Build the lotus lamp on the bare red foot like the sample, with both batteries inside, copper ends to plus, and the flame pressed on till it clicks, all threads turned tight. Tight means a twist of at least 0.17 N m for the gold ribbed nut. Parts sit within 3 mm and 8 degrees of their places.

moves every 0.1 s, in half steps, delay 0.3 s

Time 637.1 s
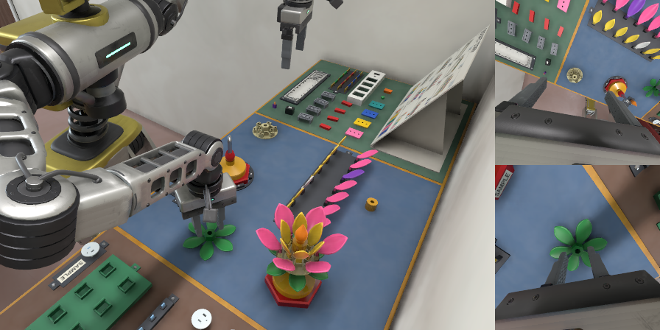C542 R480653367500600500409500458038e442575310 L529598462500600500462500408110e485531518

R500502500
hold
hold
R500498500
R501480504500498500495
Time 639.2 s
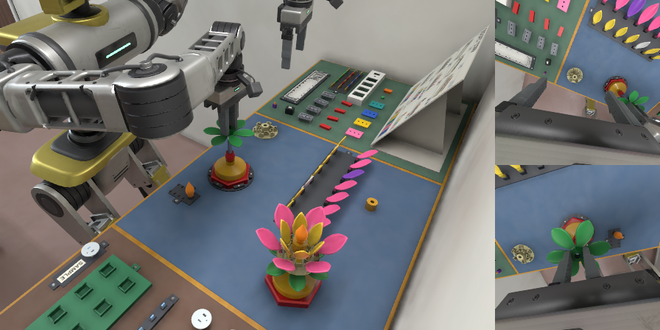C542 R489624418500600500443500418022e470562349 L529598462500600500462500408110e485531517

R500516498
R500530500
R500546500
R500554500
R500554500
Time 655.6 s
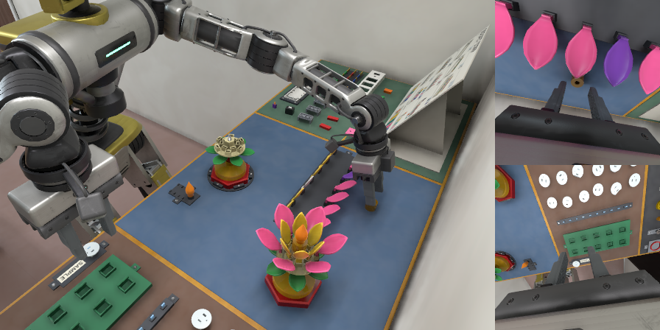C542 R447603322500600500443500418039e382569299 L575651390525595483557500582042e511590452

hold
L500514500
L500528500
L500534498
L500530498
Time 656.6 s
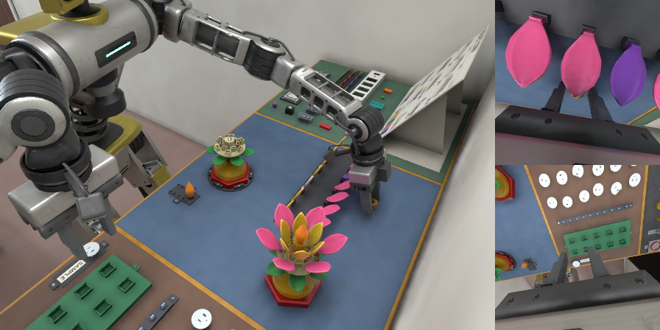C542 R447603322500600500443500418039e382569299 L575658390526595482557500582042e510593449

L500498500
L500478500
L496452501500496500500
L481420508500490500500
L464398513500486500500
L441398521500480502500
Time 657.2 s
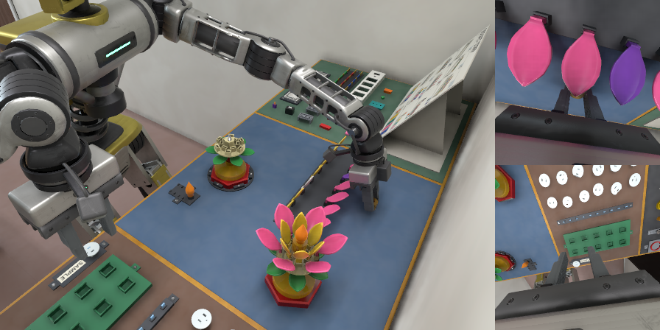C542 R447603322500600500443500418039e382569299 L575656390525595482557500582024e510592450

L421408525500476502500
L404424531500472502500
L391434537500468502500
L382448541500464502500
L378458542500464502500
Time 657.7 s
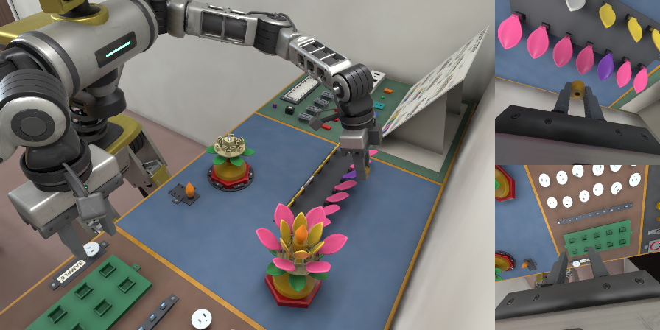C542 R447603322500600500443500418039e382569299 L563633394528595486544500590024e516583466

L374470542500464502500
L372476543500464502500e501474514
L370486543500466502500e503446506
L368494544503468504500e499422496
L368506544503470504500e499430486
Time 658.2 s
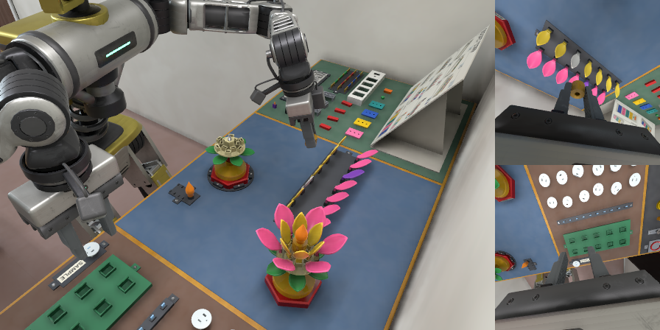C542 R447603322500600500443500418039e382569299 L533619404532595495515501599024e516580479

L371518541500474502500e499458472
L399528534500482502500e498474468
L435536523503490504500e499490472
L469526510e498500480
L488512502500498502500
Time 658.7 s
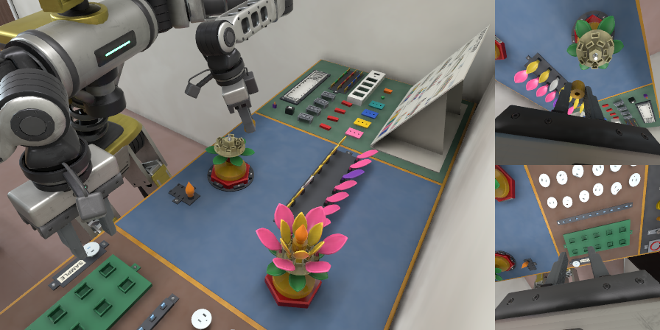C542 R447603322500600500443500418039e382569299 L499619415532595503487501599024e516565477

hold
hold
hold
hold
hold
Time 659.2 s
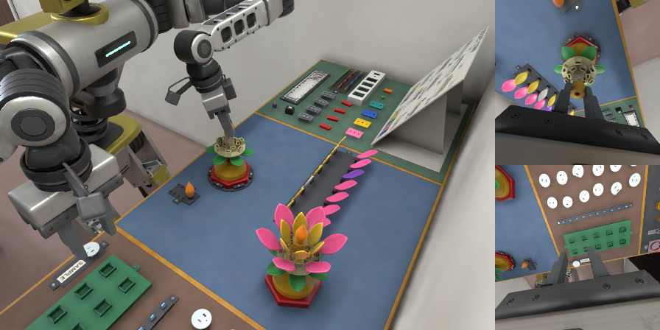C542 R447603322500600500443500418039e382569299 L490624418530595505482500598024e516564473

L500514500
L500526498
L500522498
L500508500
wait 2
L500506500499494504510
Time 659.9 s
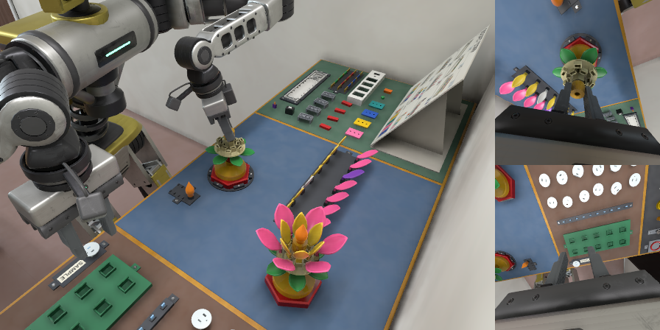C542 R447603322500600500443500418039e382569299 L490627418531595506482500598024e516566472

L500506500498484509500
L500504500493468518500
L498500498491454526500
L498498500487446529500
L498498500485448527500
L500500500488460521500
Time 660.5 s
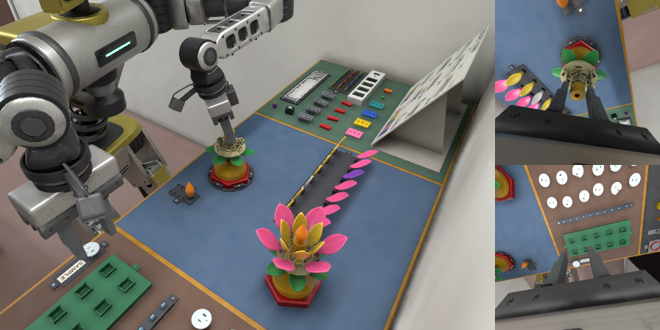C542 R447603322500600500443500418039e382569299 L490628418524597507470501596034e517568475

L500500498490474514482
L500500498495496505500
L498500500498520500500
L500500500500560500500e500496502
L500500500500594500500
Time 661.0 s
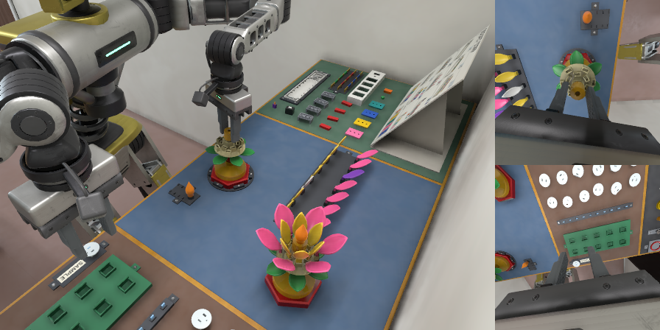C542 R447603322500600500443500418039e382569299 L490628418501600500436500577032e516572485

L500500500500610500492
L500500500500614500500
L500500500500614500500e500496500
L500500500500614500500
L500500500500614500500
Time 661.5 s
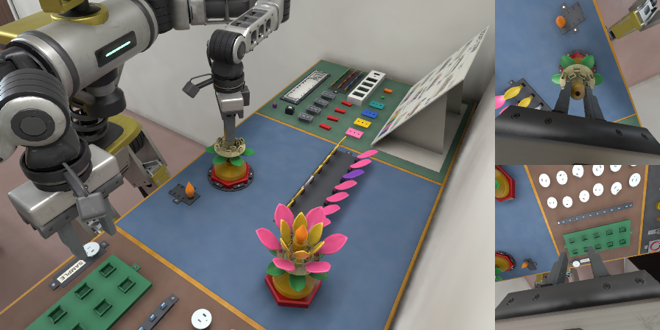C542 R447603322500600500443500418039e382569299 L489628418500600500490500599023e516572486

L500500500498614500500
L500500500498614500500
L500500500500614500500e500494498
L500500500500614500500
L500500500498614500500
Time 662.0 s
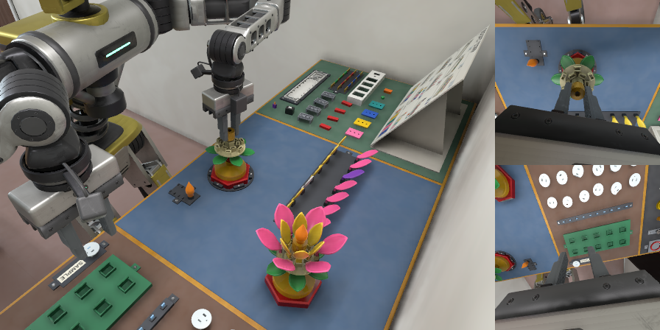C542 R447603322500600500443500418039e382569299 L489628418500600500581500559023e516573485

L500500500498614500500
L500500500500614500500
L500500500500614500500e500496498
L500500500500614500500
L500500500500614500500
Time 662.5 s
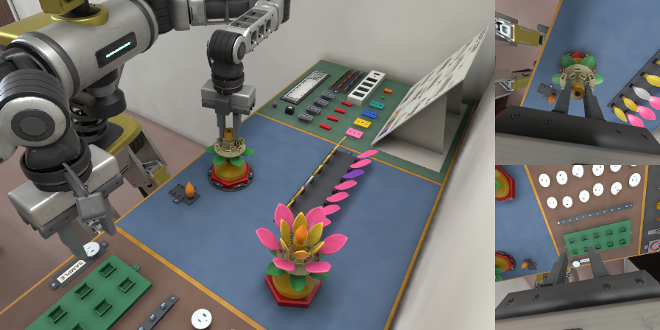C542 R447603322500600500443500418039e382569299 L489628418500600500592500460023e516573485

L500500500498614500500
L500500500498614500500
L500500500500614500500e500498500
L500502498500614500500
L500500500500614500500
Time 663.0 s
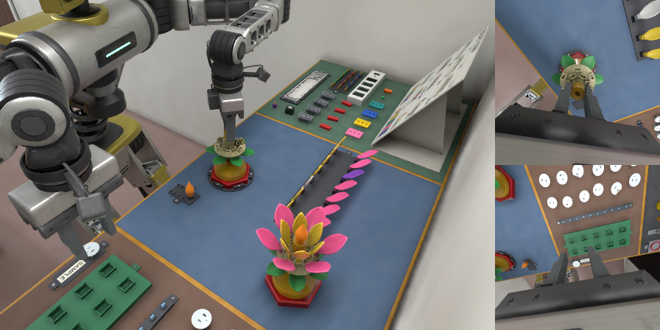C542 R447603322500600500443500418039e382569299 L489628418500600500512500401023e516573485

L500500500498614500500
L500500500500610500500e500496502
L500500500500578500500
L500500500500542500500
L500500500500518500500
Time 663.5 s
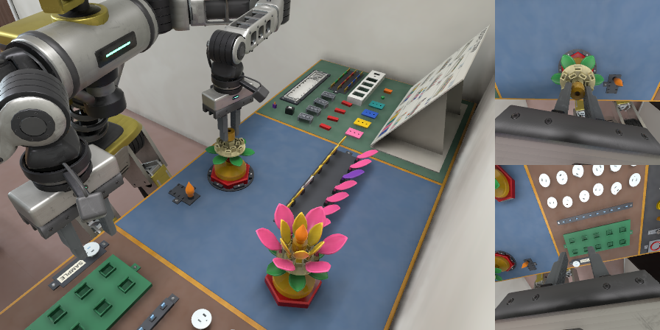C542 R447603322500600500443500418039e382569299 L489628418500600500420500440023e516573485

hold
hold
L500500500500490500510
L500500500500474500508
L500500500500440500500
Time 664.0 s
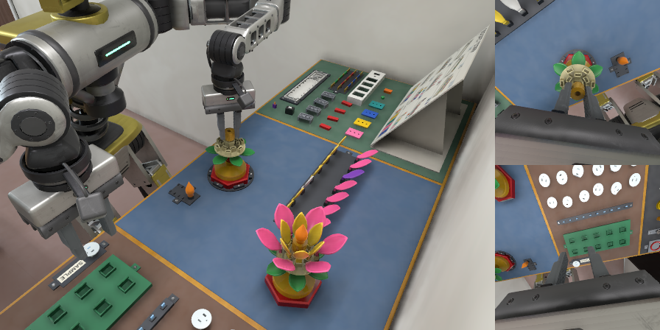C542 R447603322500600500443500418039e382569299 L489628418500600500403500475023e516573485

L500500500500406500500
L500500500500390500500
L500500500500386500500e500498500
L500500500500386500500
L500500500500386500500
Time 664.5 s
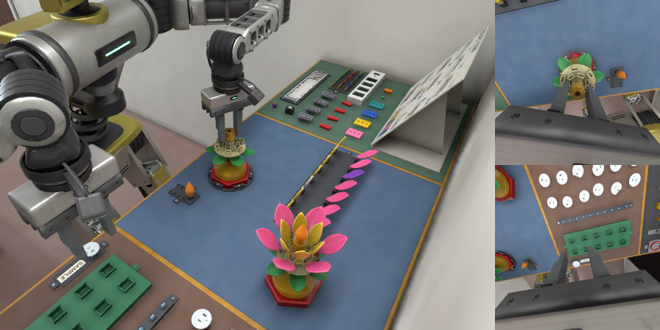C542 R447603322500600500443500418039e382569299 L489628418500600500421500438031e516573485

L500500500500386500500e502500502
L500500500500386500500
L500500500500386500500
L500500500500386500500e502498502
L500500500500386500500
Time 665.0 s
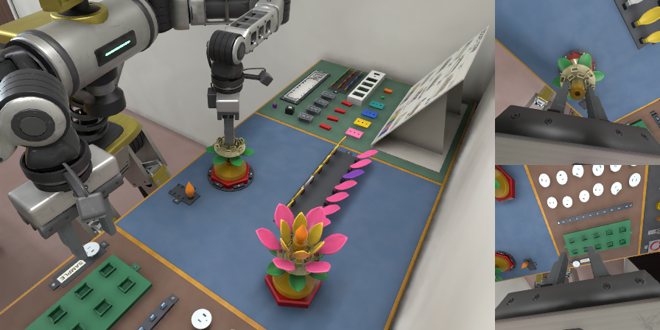C542 R447603322500600500443500418039e382569299 L489628418500600500514500401031e516573485

L500500500500386500500
L500500500500386500500e502498500
L500500500500386500500
L500500500500386500500
L500500500500386500500
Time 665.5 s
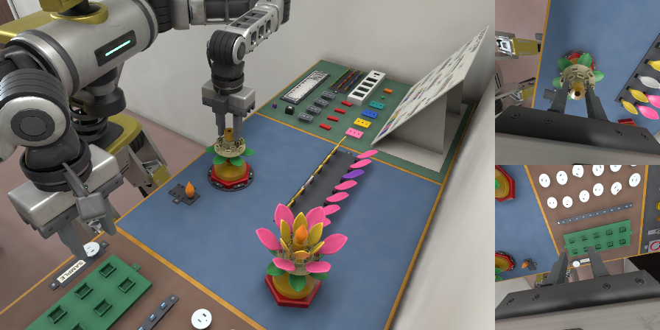C542 R447603322500600500443500418039e382569299 L489628418500600500592500462031e516573485

Re500500502 L500500500500386500500e500494500
L500500500500386500500
L500500500500386500500
L500500500500386500500
L500500500500386500500
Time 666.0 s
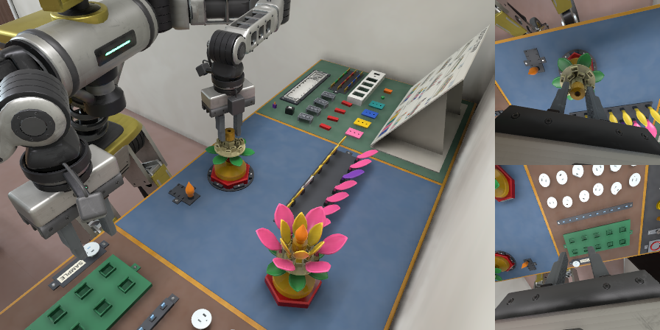C542 R447603322500600500443500418039e382568299 L489628418500600500579500561031e516573485

L500500500500386502500e500498498
Re502504498 L500500500500386502500
L500500500502392500500
L500500500502424500500
L500500500500460500484
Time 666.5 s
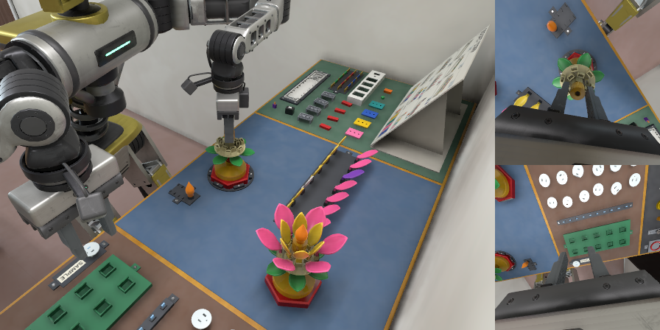C542 R447603322500600500443500418039e382568299 L489628418500600500488500599031e516573486

L500500500500492500500
L500500500500520500500
L500500500500560500500e500496502
L500500500500594500500
L500500500500610500500
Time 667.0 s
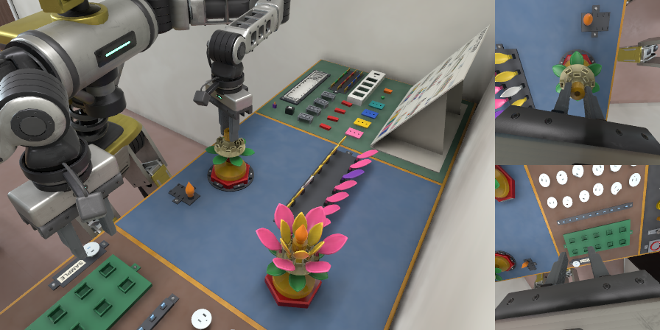C542 R447603322500600500443500418039e382569299 L489628418500600500436500577024e516573485

L500500500500614500500
L500500500500614500500e500496502
L500500500498614500500
L500500500498614500500
L500500500500614500500
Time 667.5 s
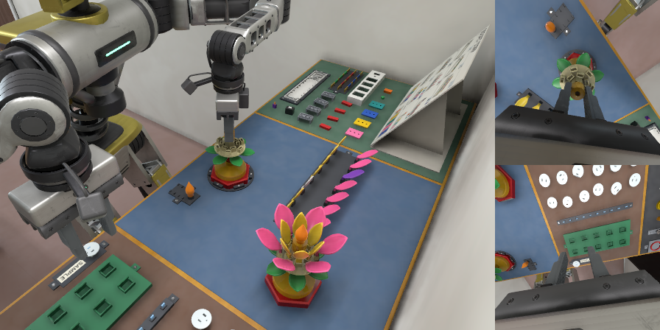C542 R447603322500600500443500418039e382569299 L489628418500600500511500599024e516573485

L500500500500614500500
L500500500498614500500e498496500
L500500500498614500500
L500500500500614500500
L500500500500614500500
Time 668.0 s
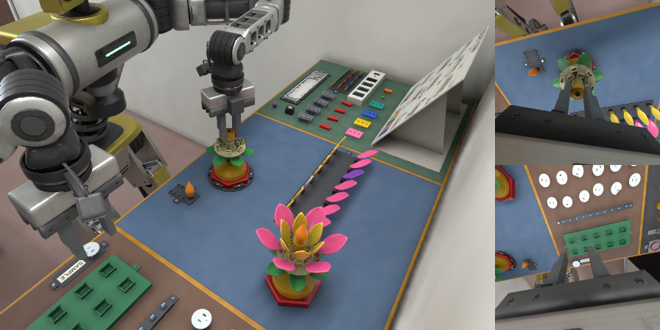C542 R447603322500600500443500418039e382569299 L489628418500600500591499541024e516573485

L500500500500614500500
L500500500500614500500e500498502
L500500500500614500500
L500500500500614500500
L500500500500614502500
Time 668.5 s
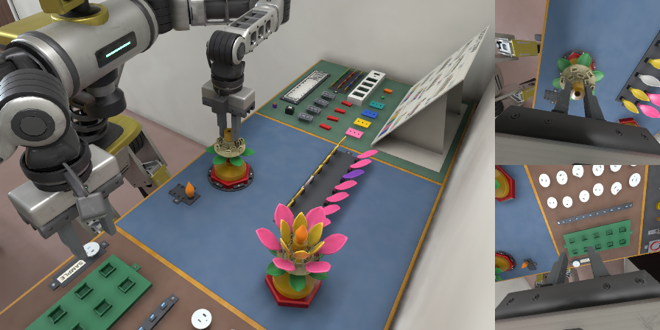C542 R447603322500600500443500418039e382569299 L489628418501600500581500442024e516573485

L500500500500614502500
L500500500500614500500e500496502
L500500500500614500500
L500500500500614500500
L500500500500614500500
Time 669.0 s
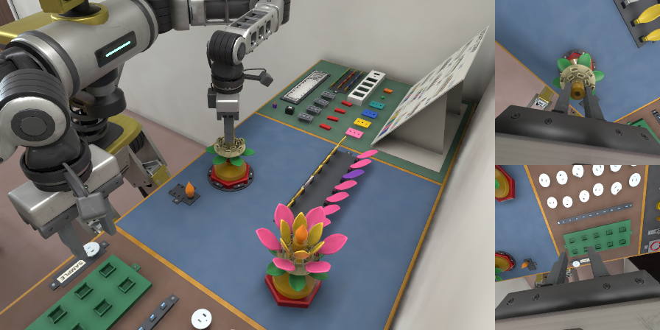C542 R447603322500600500443500418039e382569299 L489628418500600500491500400024e516573485

L500500500500608500500
L500500500500578500500e502498502
L500500500500544500500
L500500500500518500500
hold
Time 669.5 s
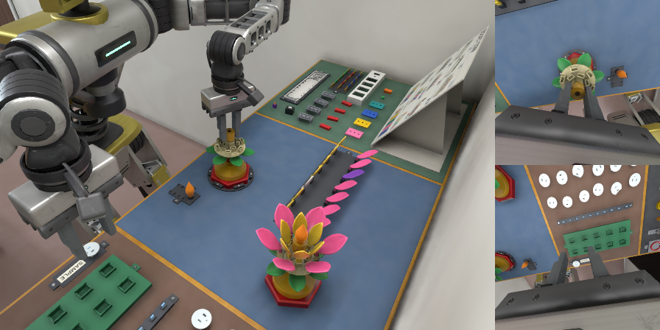C542 R447603322500600500443500418039e382569299 L489628418500600500410500456024e516573485

hold
L500500500500490500510
L500500500500474500508
L500500500500440500500
L500500500500406500500
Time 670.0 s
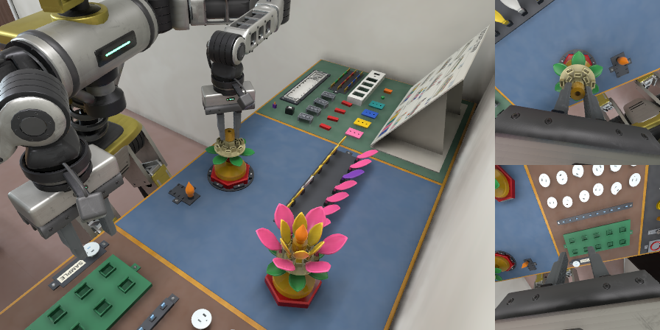C542 R447603322500600500443500418039e382569299 L489628418500600500403500475024e516573485

L500500500500390500500e502498502
L500500500500386500500
L500500500500386500500
L500500500500386500500e502498502
L500500500500386500500
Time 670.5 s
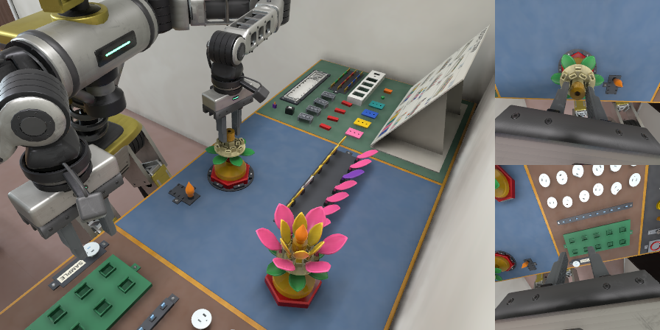C542 R447603322500600500443500418039e382569299 L489628418500600500436500423032e516573485

L500500500500386500500
L500500500500386500500
L502500500500386500500e502498502
L500500500500386500500
L500500500500386500500
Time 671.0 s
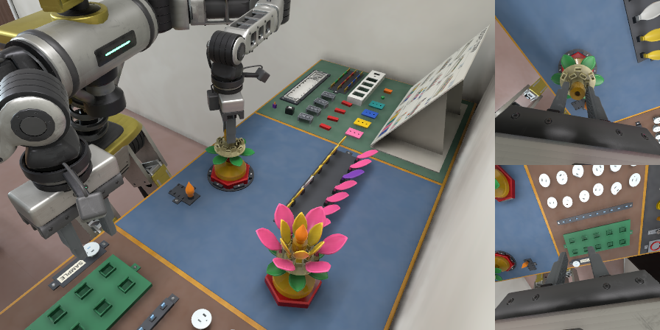C542 R447603322500600500443500418039e382569299 L489628418500600500534500406032e516573485

L500500500500386500500e502498500
L500500500500386500500
L500500500500386500500
L500500500500386500500
L500500500500386500500e502496500
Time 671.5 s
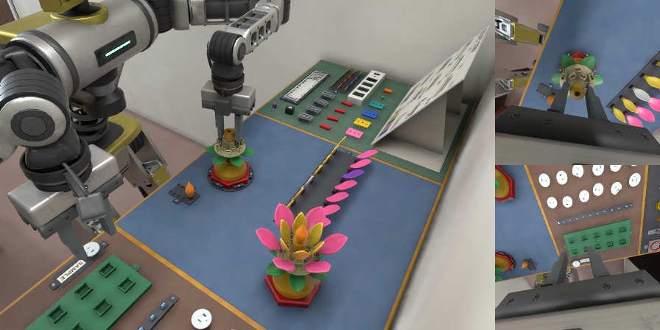C542 R447603322500600500443500418039e382569299 L489628418500600500598500482032e516573485

L500500500500386500500
L500500500500386500500
L500500500500386500500
L500500500500386500500e502496500
L500500500500388500500
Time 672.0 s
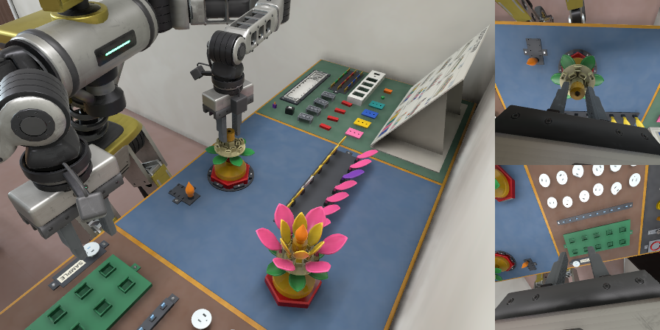C542 R447603322500600500443500418039e382569299 L489628418500600500565500576032e516573485

L500500500500388502500
L500500500500392502500
L500500500502422500500
L500500500502458500484
L500500500500492500500
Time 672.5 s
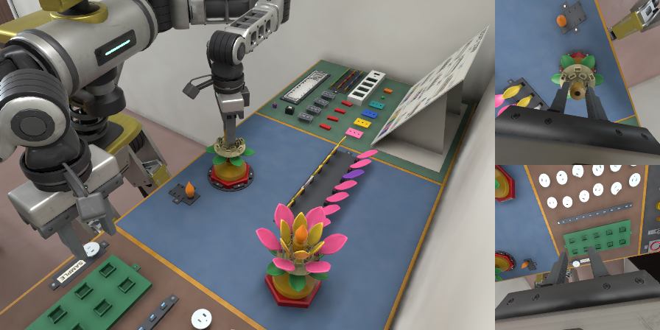C542 R447603322500600500443500418039e382569299 L489628418500600500468501595032e516573486

L500500500500520500500
Re500500502 L500500500500560500500e500492500
L500500500500594500491
L500500500498610500500
L500500500498614500500
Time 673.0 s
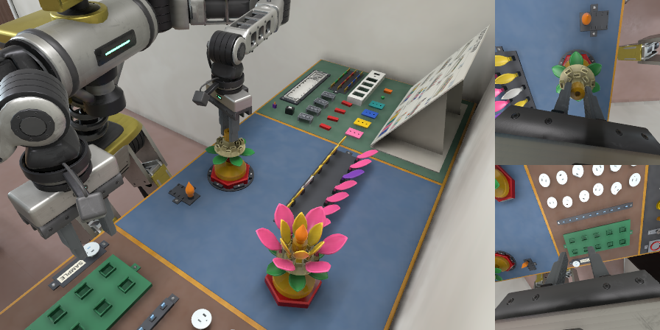C542 R447603322500600500443500418039e382569299 L489628418500600500440500580024e516573485

L500500500500614500500
L500500500500614500500
L500500500498614500500e498494502
L500500500498614500500
L500500500500614500500
